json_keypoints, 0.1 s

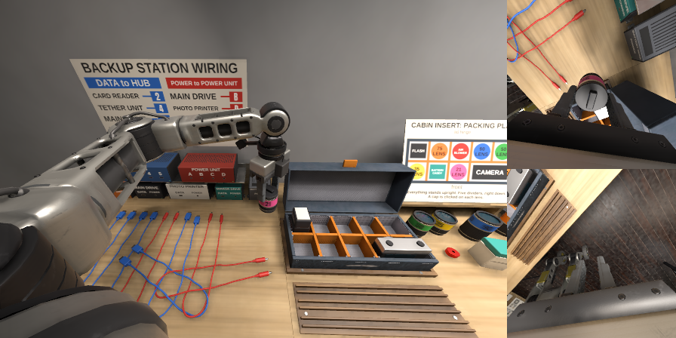R 330 -350 272, 0 0 -100, 0 -100 0, 22. L 448 199 179, 0 0 -100, 99 -17 0, 54. Base. Head 31 34. Camera 115 47 506, 70 43 -57, 52 -85 0
{"right": {"points": [330.1, -350.0, 392.0, 330.1, -329.1, 272.0, 329.9, -371.4, 272.1]}, "left": {"points": [448.2, 198.9, 299.4, 484.4, 192.8, 179.3, 411.3, 205.1, 179.5]}, "base": [0.0, 0.0, 0.000], "head": [0.548, 0.601]}

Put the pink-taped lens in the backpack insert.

{"right": {"points": [330.4, -350.5, 391.7, 330.3, -329.5, 271.7, 330.2, -371.8, 271.7]}, "left": {"points": [459.1, 149.2, 305.9, 490.4, 143.7, 185.8, 427.2, 154.4, 185.9]}, "head": [0.546, 0.601]}
